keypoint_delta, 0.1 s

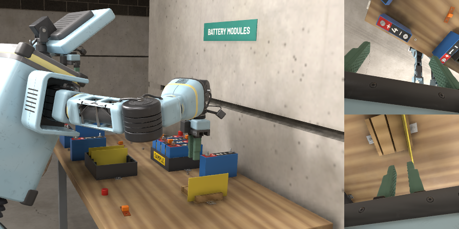R 79 343 1216, 0 100 0, 41 0 -91, 21. L -481 174 1880, 0 100 0, 67 0 -74, 110. Base. Camera 495, 0 17 98, 100 -3 0

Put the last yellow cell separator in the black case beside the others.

R507507496 L500500500 B500500500
